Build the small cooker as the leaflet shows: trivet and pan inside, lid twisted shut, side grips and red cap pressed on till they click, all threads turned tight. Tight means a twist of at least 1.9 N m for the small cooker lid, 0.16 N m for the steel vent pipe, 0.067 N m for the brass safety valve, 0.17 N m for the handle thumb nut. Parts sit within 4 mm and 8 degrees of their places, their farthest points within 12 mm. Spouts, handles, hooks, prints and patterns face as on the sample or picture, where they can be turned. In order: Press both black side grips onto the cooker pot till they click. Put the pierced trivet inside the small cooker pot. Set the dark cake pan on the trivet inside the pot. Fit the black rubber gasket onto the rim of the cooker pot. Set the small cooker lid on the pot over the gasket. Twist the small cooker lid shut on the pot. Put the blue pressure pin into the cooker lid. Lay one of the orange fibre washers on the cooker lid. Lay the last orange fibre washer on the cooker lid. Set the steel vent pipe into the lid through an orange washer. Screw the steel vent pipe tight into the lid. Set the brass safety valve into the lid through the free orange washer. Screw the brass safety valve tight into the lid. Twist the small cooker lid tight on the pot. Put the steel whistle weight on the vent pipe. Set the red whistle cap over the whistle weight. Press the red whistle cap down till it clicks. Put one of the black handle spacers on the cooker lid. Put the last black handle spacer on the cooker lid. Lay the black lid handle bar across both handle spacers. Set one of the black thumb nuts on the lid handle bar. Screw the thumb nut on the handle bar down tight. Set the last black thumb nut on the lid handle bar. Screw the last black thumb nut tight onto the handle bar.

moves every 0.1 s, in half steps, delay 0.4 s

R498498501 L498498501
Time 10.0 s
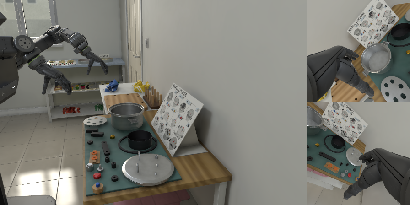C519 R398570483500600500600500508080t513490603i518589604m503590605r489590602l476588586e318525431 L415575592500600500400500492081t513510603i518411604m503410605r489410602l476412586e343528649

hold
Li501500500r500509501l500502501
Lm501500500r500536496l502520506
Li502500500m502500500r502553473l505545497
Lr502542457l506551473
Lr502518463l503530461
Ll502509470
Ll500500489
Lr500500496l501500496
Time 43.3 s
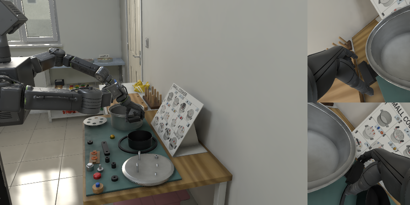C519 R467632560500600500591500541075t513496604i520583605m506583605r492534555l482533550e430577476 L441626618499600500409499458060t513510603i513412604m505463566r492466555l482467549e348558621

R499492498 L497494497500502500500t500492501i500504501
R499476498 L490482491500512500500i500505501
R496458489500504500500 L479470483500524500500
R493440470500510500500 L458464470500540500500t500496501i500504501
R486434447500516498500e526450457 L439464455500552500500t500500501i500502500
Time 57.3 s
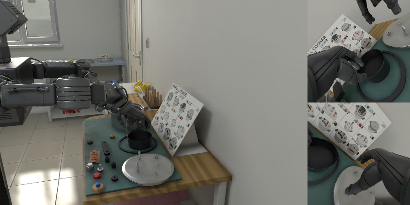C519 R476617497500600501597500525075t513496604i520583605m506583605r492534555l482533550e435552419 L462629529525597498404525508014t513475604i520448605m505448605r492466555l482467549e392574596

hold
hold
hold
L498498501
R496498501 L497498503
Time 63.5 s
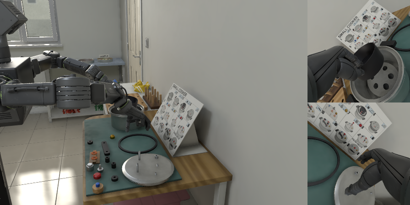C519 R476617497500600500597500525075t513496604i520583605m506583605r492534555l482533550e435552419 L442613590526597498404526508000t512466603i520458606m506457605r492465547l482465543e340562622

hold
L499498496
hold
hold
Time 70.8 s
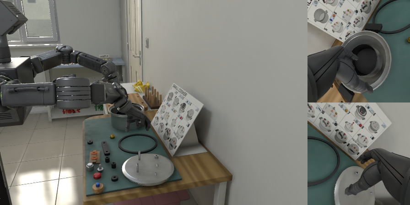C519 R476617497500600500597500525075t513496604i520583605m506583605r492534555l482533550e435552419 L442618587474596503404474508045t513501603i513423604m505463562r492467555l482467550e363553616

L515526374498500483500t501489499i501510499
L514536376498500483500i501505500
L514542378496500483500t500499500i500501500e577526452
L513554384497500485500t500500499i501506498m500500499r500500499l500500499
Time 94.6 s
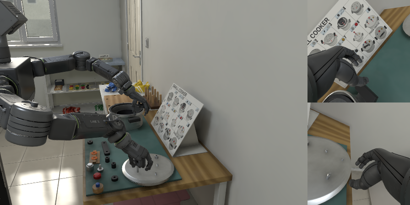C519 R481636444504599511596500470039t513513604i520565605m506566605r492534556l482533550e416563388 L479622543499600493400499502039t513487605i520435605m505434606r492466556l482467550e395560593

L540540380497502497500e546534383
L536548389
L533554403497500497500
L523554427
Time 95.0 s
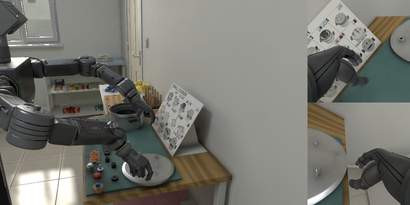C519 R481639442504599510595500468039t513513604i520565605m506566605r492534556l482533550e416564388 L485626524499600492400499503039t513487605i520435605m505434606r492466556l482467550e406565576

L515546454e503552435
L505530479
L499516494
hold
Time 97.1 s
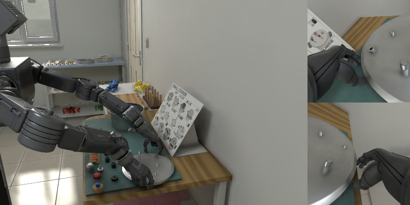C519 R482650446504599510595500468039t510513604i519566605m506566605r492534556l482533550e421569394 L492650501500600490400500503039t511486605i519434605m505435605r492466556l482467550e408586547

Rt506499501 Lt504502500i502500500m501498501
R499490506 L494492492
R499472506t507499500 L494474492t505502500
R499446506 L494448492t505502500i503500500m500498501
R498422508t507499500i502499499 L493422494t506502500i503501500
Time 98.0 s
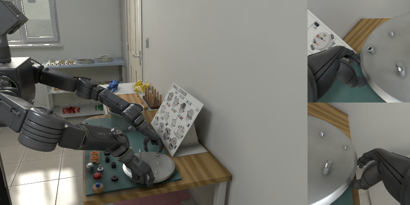C519 R483644446503599510595500468040t511513604i519566605m506566605r492534556l482533550e420567392 L493644501500600491400500502041t511487604i519433605m506433606r492466556l482467550e409584550

R498398508e490460491 L494398492i502503500
R498416508t508500500 L494416492
R498442510 L492442492
R498466508t509500500 L494466492t506500500i502503500
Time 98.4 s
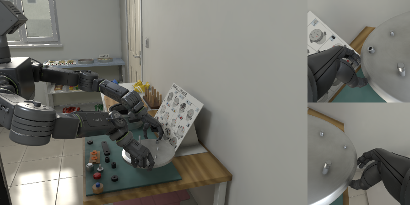C519 R483626446504599510595500468040t511513604i520566605m506566605r492534556l482533550e417560389 L493627501500600491400500502041t512488604i520433605m506435605r492466556l482467550e411575554

Li502504500
R498490508 Lt507500501
Rt509500501i501499500
Rt510500501 Lt507499501
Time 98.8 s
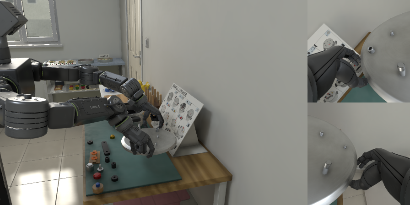C519 R483616446503599510595500468040t511513604i520566605m506566605r492534556l482533550e415557388 L493616501500600491400500502041t512488604i520433605m506435605r492466556l482467550e411569556

hold
Lt507498500 B500501500
Li503504500 B500502501
B500504502
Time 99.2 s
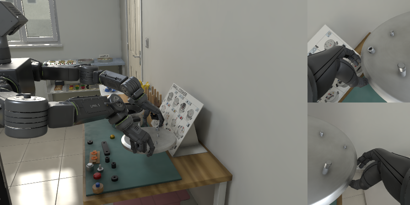C519 R483616446503599510595500468040t511513605i520566605m506566605r492534556l482533550e415556388 L493616501500600491400500502041t512488605i520434605m506435605r492466556l482467550e411569556

Rt511500499 B499506502
Li502505500 B499507502
L492494492 B499508503
Ri502499501 B499509504
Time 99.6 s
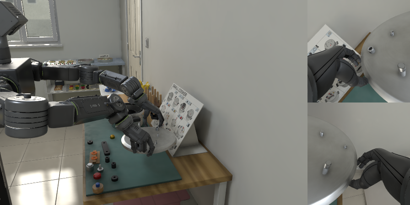C519 R483616447503599510595500468040t511513605i520566605m506566605r492534556l482533550e415556389 L492616502500600491400500502041t512487605i520433606m506435605r492466556l482467550e411569557

Rt511500500 Lt507498499 B499509504
Li502506499 B500509504
Rt512500500 B500510504
Ri501500499 Li501506499 B499511504
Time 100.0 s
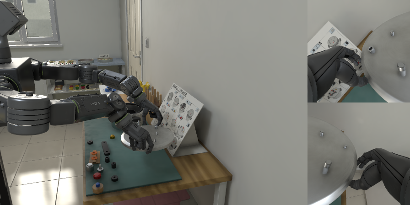C519 R482616451503599510595500469040t512513604i520566605m506566605r492534556l482533550e415556393 L491616507500600491400500501041t512488605i520433606m506435605r492466556l482467550e409569561

Rt512501500 B499510504
B499509504
Lt507497500 B499508504
B499508503
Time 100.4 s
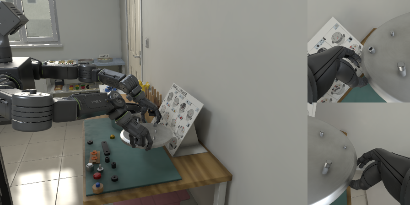C519 R481616457503599510596500470040t512512604i520565606m506566605r492534556l482533550e415556398 L490616513500600491400500500041t512488604i520434605m506435605r492466556l482467550e407569566

Li502506499 B500506502
Rt513501500 B500505502
B500503502
Li501507499
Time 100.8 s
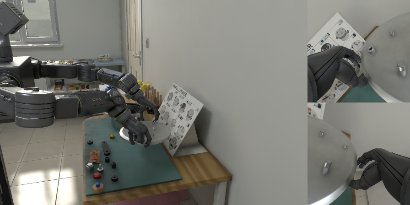C519 R480616463503599510596500472040t512513604i520566605m506566605r492534556l482533550e414556402 L488616518500600491400500499041t512488604i520434605m506435605r492466556l482467550e405569570

Lt507497500 B500501500
Ri502499500 B499502500
Lt508496501 B499503501
B500504502
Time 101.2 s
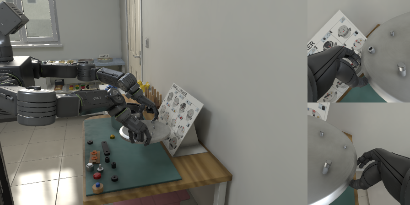C519 R479616465503599510596500472040t512513605i520566605m506566605r492534556l482533550e414556404 L487616520500600490400500498041t512488604i520434605m506435605r492466556l482467550e404569572

Ri501499500 B500506503
Li501507500 B499508503
Lt508496499 B499509503
Rt513500499 B499509503
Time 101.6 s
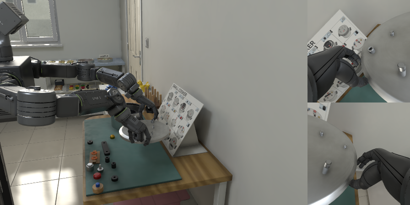C519 R479616466503599510596500472040t512513605i520566605m506566605r492534556l482533550e414556405 L487615522500600491400500498041t512488605i520434605m506435605r492466556l482467550e403569573

B499509504
Li502508499 B499510504
B499510504
B499510504
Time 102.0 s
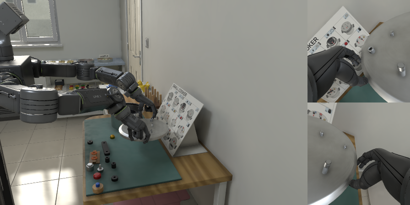C519 R478616471503599510596500473040t512513604i520566605m506566605r492534556l482533550e414556409 L485616527500600491400500497040t512487605i520434606m506435605r492466556l482467550e401569577

B499510504
Rt514501500 B500510504
B500509504
B499507503
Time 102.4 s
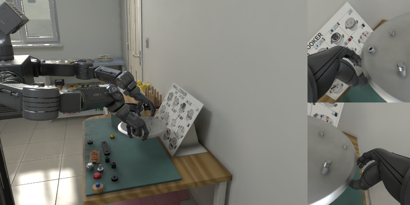C519 R477616477503599510597500475040t512513604i520565605m506566605r492534556l482533550e413556414 L483616533500600491400500496040t512487605i520434606m506435605r492466556l482467550e399569582

Li501508498 B499506502
B500504502
Lt508496499 B500503501
Ri501500500 Li501508499
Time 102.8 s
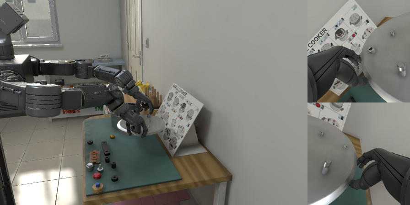C519 R476616482502600510597500476040t513513604i520565605m506566605r492534556l482533550e413556419 L481616539500600490400500495040t512487605i520434606m506435605r492466556l482467550e396569586

hold
R496494509t514502500i501500500 B500502501
Rt513502500i500499500 B500503502
B499505502
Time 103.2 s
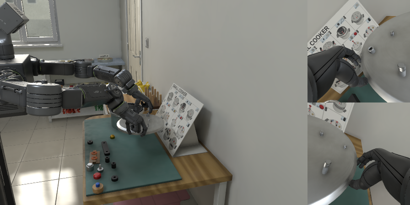C519 R475616484502599510597500476040t513513604i520565605m506566605r492534556l482533550e412557420 L481616540500600491400500494040t512487604i520434605m506435605r492466556l482467550e396569588

Ri500499500 B499506503
Lt509495500 B499508503
B500508503
Ri501499500 B499509503
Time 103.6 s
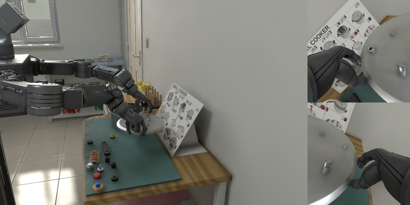C519 R475616485502599510597500476040t512513605i520566605m506566605r492534556l482533550e412556422 L480616541500600491400500494040t512487604i520434605m506435605r492466556l482467550e395569589

Rt513501499 Li501509500 B499510504
Ri502499500 B499510504
Lt509496500 B499510504
Li501509499 B499510504
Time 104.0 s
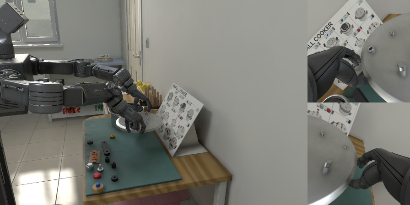C519 R473616490502599510597500477040t512513605i519566605m506566605r492534556l482533550e412556426 L479616546501600491400500493040t512487604i520434605m506435605r492466556l482467550e393569593

Rt512501500 B499510504
B499509504
Li501509498 B500508504
B500507503
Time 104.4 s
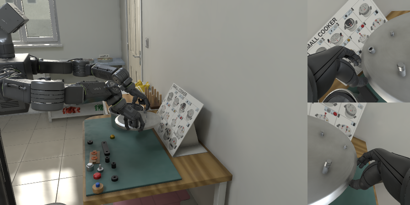C519 R472616496502599510598500479040t512513604i520566605m506566605r492534556l482533550e411557431 L476616552501600491400500492040t512487605i520434606m506435605r492466556l482467550e390569598

B499506502
Lt509495499 B499505502
hold
Li501508499
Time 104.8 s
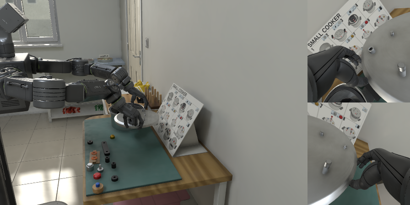C519 R471616501502599510598500480040t512513604i520566605m506566605r492534556l482533550e411557435 L474616558501600491400500491040t512488605i520435605m506435605r492466556l482467550e387569602

B500501500
Rt511502499 B500502501
Lt509494499 B500504501
Ri501499499 B500505502
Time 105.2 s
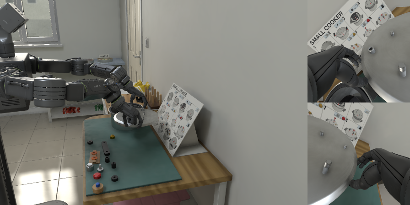C519 R470616503502599510598500480040t512513604i520566605m506566605r492534556l482533550e410557437 L474615559501600491400500490040t512488604i520435605m506435605r492466556l482467550e386569604

Rt511501500 B499506503
Li501508499 B499507503
Ri501499500 Lt509495500 B499509503
B499510504
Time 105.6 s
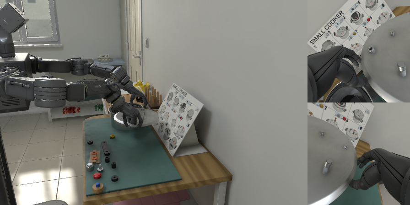C519 R470616505502599510598500480039t512513604i520566605m506566605r492534556l482533550e410556439 L473616561501600491400500490040t513487604i520435605m506435605r492466556l482467550e386569605

B499510504
Li501507499 B499510504
B499510504
B499510504
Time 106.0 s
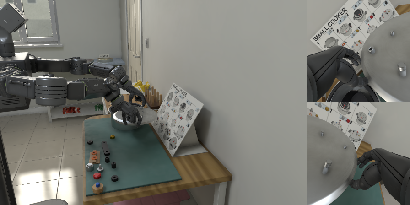C519 R468616510502599510598500481040t512513604i520566605m506566605r492534556l482533550e409556443 L471616566501600491401500489040t513487604i520435605m506435605r492466556l482467550e383569609

Rt511501501i501498501 Lt509494499 B500510504
B500509504
B499508504
Rt511501500 B499507503
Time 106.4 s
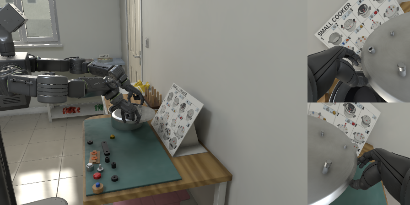C519 R466616515502599510598500482040t512513604i520566605m506566605r492534556l482533550e408557448 L469616571501600491401500488040t513487605i520434605m506435605r492466556l482467550e380569614

Lt508495500 B499506502
Li501508499 B500504501
Ri502498499 B500503501
Rt511501499
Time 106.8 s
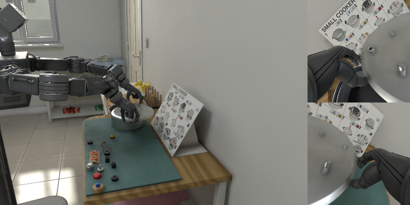C519 R465616520502599510599500483040t512513605i520566606m506566605r492534556l482533550e407557452 L467616576501600491401500487040t513487604i520434605m506435605r492466556l482467550e378569618

B500502501
Rt510501499 B500504502
B499506503
Lt508495499 B499508503
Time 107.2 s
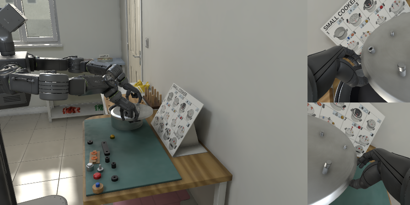C519 R464616522502599510599500484040t512513605i520566605m506566605r492534556l482533550e407557454 L466616578501600491401500487040t513487605i520434605m506435605r492466556l482467550e377569619

Li501509498 B499507503
B500505502
Ri501499500
Rt510501500 Li501508499
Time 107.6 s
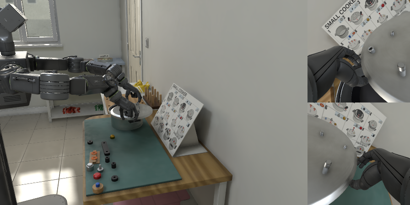C519 R463616526502599510599500484040t512513604i520565605m506566605r492534556l482533550e407556457 L464616582501600491401500486040t513487605i520434605m506435605r492466556l482467550e375569622

hold
hold
hold
Lt507494499
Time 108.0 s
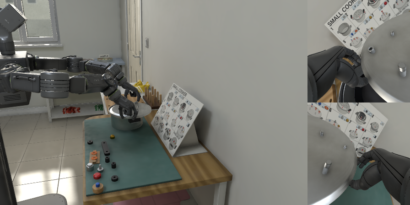C519 R463616527501599510599500485040t512513604i520566605m506566605r492534556l482533550e406557458 L464616583501600491401500485040t513487604i520435605m506435605r492466556l482467550e374569623

Lt507494500i501508500
hold
Rt511501501
hold
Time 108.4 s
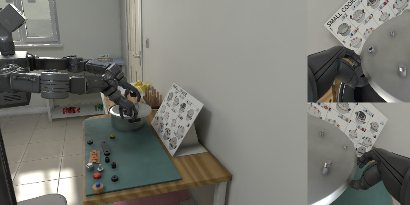C519 R463616527502599510599500485040t512513604i520566605m506566605r492534556l482533550e406556458 L464616583501600491401500485040t512487604i520435605m506435605r492466556l482467550e374569623

hold
Lt507495499
hold
R498494508502498500500 L492496490498500500500i501509498
R502492511502492499500t510501499 L485494492498494500500
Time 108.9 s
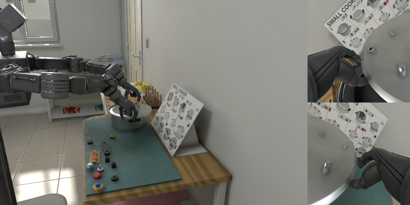C519 R463616527501599510599500485040t512513605i520566605m506566605r492534556l482533550e406556458 L464616583501600491401500485040t512487605i520434606m506435605r492466556l482467550e374569623

R509490514500486498500 L476492497498488500500
R515490524500476498500 L467490502498478500500
R519490533500470498500 L459492509498472500500i501508499
R523490542502464499500 L454492514498466500500
R523492551502462499500i502498500 L451494517498464500500
R522492556502460500500 L448494519498462500500e493480523
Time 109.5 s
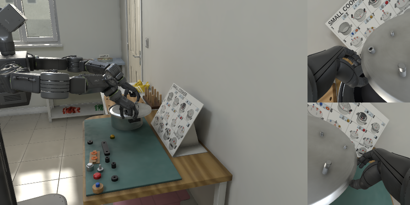C519 R465615528501600510600500491040t511513604i520566605m506566605r492534556l482533550e407556458 L461615584502600491402500479040t512487604i520435605m506435605r492466556l482467550e373569626

R521494560502460500500 L448496519500462500500t507495500e491470521
R520496566502460499500 L448496519500462500500e497460514
R517496568502460499500t511502500e519502533 L450498519498462500500e495460511
R514498571502460499500e527498551 L452500520498462500500e496462507
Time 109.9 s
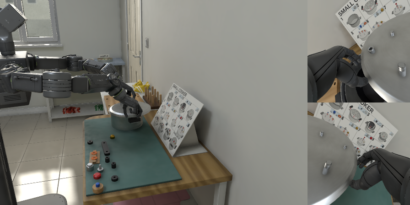C519 R469615533499599510600500510040t511513604i520566605m506566605r492534556l482533550e409556461 L455615587504599491408500461040t512487604i520435605m506435605r492466556l482467550e371568631

R513498575502460499500 L453498518498462500500e497460503
R512500579502460499500i501498500 L455500518500462502500i502508499e499458498
R510500580502458499500 L455500516500462502500e500448490
R508500582502458500500 L458500515500462500500e502442482
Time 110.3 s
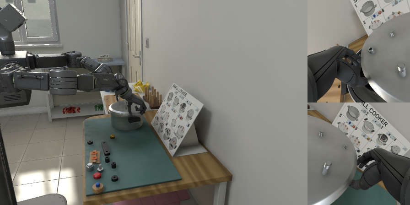C519 R473615542496599510595500532040t511513604i520566605m506566605r492534556l482533550e413556468 L447615592506599492419500441040t512487605i520435605m506435605r492466556l482467550e370562635

R507500584502460500500 L459500515498462500500e501436478
R505502585502460500500t512502500 L462502514498462500500e502442474
R502502587502460499500 L464502514500462500500e503450470
R501504584502462499500 L466502513500462498500e505460468
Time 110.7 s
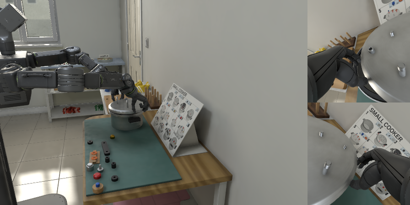C519 R476616553494599509585500553040t511513604i520566605m506566605r492534556l482533550e417556477 L440616596507600493434500424040t512487605i520434605m506435605r492466556l482467550e369553635

R498506580502464499500 L471504512500466498500e505468470
R494506568502472500500 L477506511500474498500e503476476
R490508553502480500500 L483506510500482500500e502484482
R487504536 L490502506500490500500
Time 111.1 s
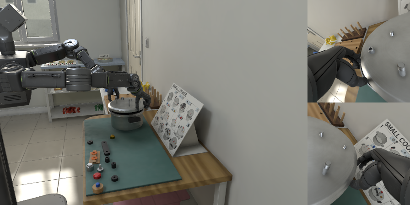C519 R479617566492599507571501571040t511513604i520565605m506566605r492534556l482533550e420560489 L433618599508600495453500412040t512487605i520434605m506435605r492466556l482467550e369545631

hold
hold
Lt506496499
Ri502499500
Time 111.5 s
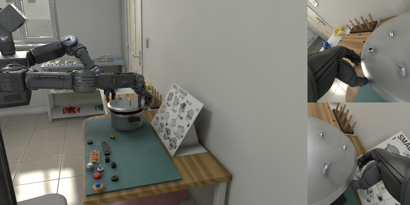C519 R479619575491599506559500581040t511513604i520565605m506566605r492534556l482533550e422564498 L429619601509600497467500406040t513487605i520434605m506435605r492466556l482467550e369541628

hold
R490506508500498502500 L501504496498500500500e504500491
R490520508 L499516494498498501500e509500479
R490530508499496504500 L500524492e509502478
R490530506 L501524494t506496500e510510482
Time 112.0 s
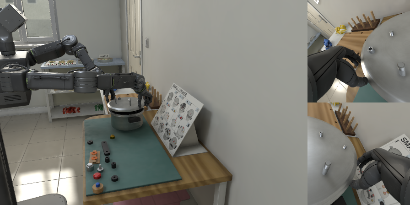C519 R479619576491599506558500581040t511513604i520566605m506566605r492534556l482533550e422564498 L429620602509600497469500405040t513487604i520434605m506435605r492466556l482467550e369541628

R488526506500498502500t513502500 L501522496498500500500e507510489
R488520507 L500518498e506512493
R488512507 L501512496
Rt512502500
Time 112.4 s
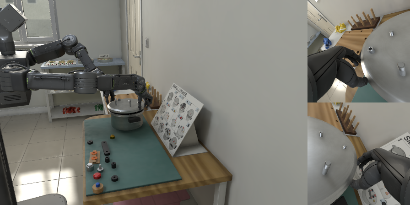C519 R479623576490599505557501582040t511513604i520566605m506566605r492534556l482533550e422566500 L429623601508600496470499405040t513487604i520434605m506435605r492466556l482467550e371541625

R493498504i501498499 L498500500
R500498502 L491498502
R506498499 L486498507t505496500
R509498496i500498500 L482498508
